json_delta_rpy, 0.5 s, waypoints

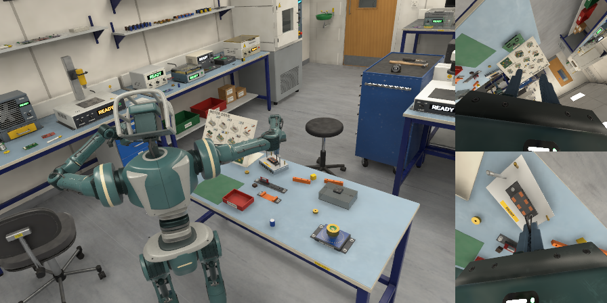R 351 -684 902, 0 0 -100, -18 -98 0, 3. L 501 54 1140, 49 -68 -55, 76 3 65, 36. Base. Camera -1157 7 1883, 84 -22 -50, -32 -94 -12

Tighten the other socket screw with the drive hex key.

{"right": {"position": {"x": 0.1, "y": 0.1, "z": 5.1}, "rotation": {"roll": -0.1, "pitch": 0.0, "yaw": 12.4}, "grip": 0.00}, "left": {"position": {"x": 0.0, "y": 0.0, "z": -0.3}}}
